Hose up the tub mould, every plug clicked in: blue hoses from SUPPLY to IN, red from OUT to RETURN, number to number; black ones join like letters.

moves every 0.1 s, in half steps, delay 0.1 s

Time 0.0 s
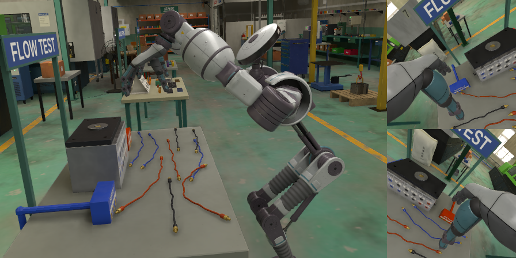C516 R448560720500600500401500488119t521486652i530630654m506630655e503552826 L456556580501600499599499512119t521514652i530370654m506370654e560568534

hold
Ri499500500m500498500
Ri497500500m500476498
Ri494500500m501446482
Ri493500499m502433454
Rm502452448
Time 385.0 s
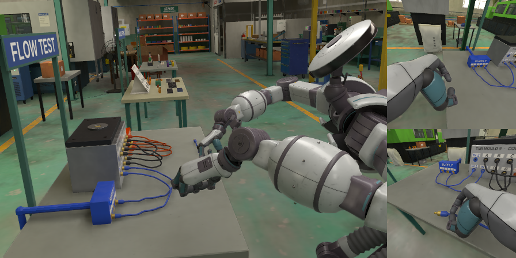C516 R516651623514583446403500474000t525546634i528565636m509556578e625589727 L496614487488583555598500521009t524462633i526421635m509446593e615593388

R492490496
R483478493
R465458484500502500500
R452444476500504500500
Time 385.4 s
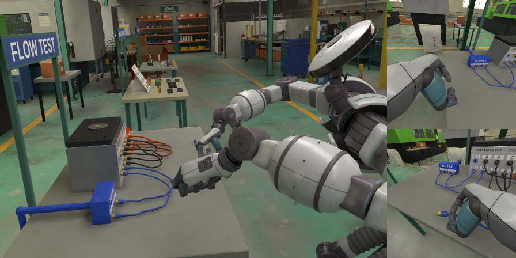C516 R514648623514583446403500474000t525546634i528565636m509556578e624589727 L496614487488583554598500521009t524462633i526421635m509446593e615593388

R437434468500506500500e442470484
R427434463502508499500
R415444459502508499500
R407460455500506500500
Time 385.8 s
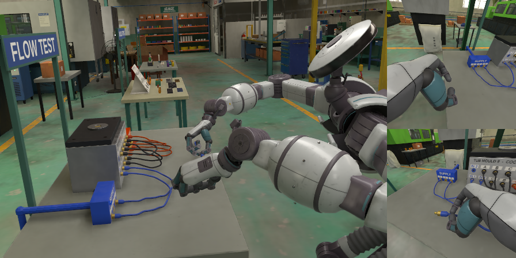C516 R498634615512583445402501479000t525546634i528565636m509556578e608583722 L496614487488583554598500521009t524462633i526421635m509446593e615593388

R399480451501506502500e402484453
R396494448501508502500e403486448
R394502447501508502500e403486442
R396512448501508502500
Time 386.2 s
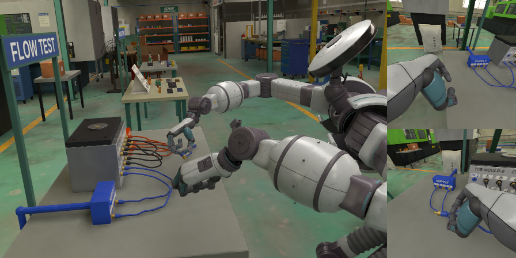C516 R478631605510583445401501483000t525546634i528565636m509556578e589580712 L496615487488583554598500521009t524462633i526421635m509446593e615593388

R399516449501510502500
R406526451501512502500
R422526454501516502500
R442524460500524500500
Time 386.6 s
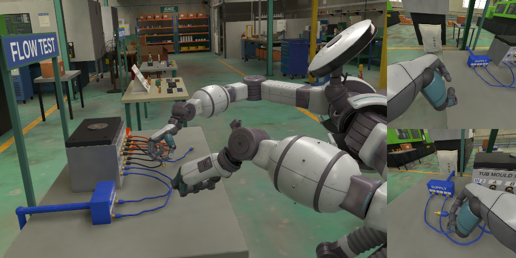C516 R459635595507583444401501490000t525546634i528565636m509556578e573581700 L495615487488583554598500521009t524462633i526421635m509446593e615593388

R465518465500532500500e468474468
R483514468498538501500e480468477
R494510470498542501500
R499508471497542499500
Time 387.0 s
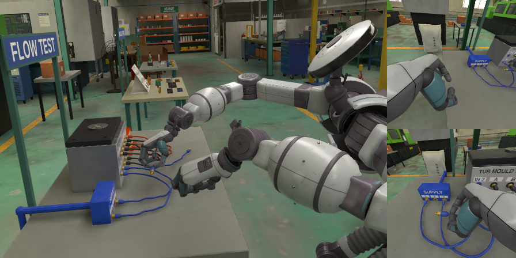C516 R454638588494582443401502514000t525546634i528565636m509556578e567576694 L496614487488583554598500521009t524462633i526421635m509446593e615593388

R499510471497542499500
R497510467497542499500
R497508467498544501500
R499508466498544501500
